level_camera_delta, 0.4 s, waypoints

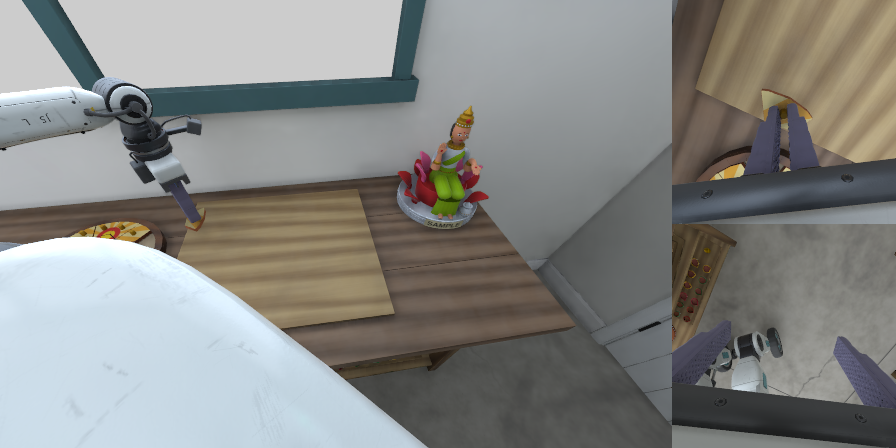R 443 312 -89, 0 100 0, 49 0 -87, 128. L -342 416 419, 0 100 0, 68 0 -73, 10. Base. Head 36 47. Camera 496, 0 73 68, 100 0 0

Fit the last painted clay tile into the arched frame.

R500500500 L411506472499471501496 B500500500 E500500
